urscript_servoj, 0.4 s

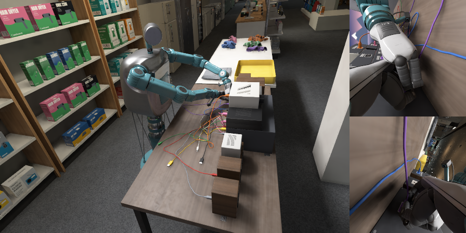R joints 64 -15 -92 45 -16 -21 12, 597 205 44, 90 5 -44, -5 100 0, 0, tips 18 36 107, 19 56 108, 7 44 75. L joints 69 42 -80 72 109 -34 -98, 620 204 39, 58 -3 -81, 5 100 0, 1, tips 20 -35 107, 19 -57 108, 7 -46 62. Torso joints 300. Base. Camera 742 -1279 830, -34 78 -52, 94 33 -12
servoj([1.1152, -0.2616, -1.6127, 0.7869, -0.2877, -0.3702, 0.2038]) # right
rq_move(255) # right
set_thumb([0.018, 0.036, 0.107]) # right
set_index([0.019, 0.056, 0.108]) # right
set_middle([0.007, 0.044, 0.075]) # right
servoj([1.2013, 0.7412, -1.3903, 1.2573, 1.9025, -0.5888, -1.7181]) # left
rq_move(252) # left
set_thumb([0.020, -0.035, 0.107]) # left
set_index([0.019, -0.057, 0.108]) # left
set_middle([0.007, -0.046, 0.062]) # left
set_torso([0.300])
set_base([0.000, 0.000, 0.0000])

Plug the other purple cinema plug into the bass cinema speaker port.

servoj([1.1180, -0.2886, -1.6053, 0.7083, -0.3099, -0.3194, 0.2250]) # right
rq_move(254) # right
set_thumb([0.019, 0.046, 0.101]) # right
set_index([0.020, 0.046, 0.102]) # right
set_middle([0.007, 0.044, 0.073]) # right
servoj([1.2018, 0.7190, -1.3769, 1.2150, 1.9157, -0.6007, -1.7473]) # left
rq_move(255) # left
set_thumb([0.018, -0.061, 0.085]) # left
set_index([0.025, -0.032, 0.086]) # left
set_base([0.000, 0.000, -0.0003])
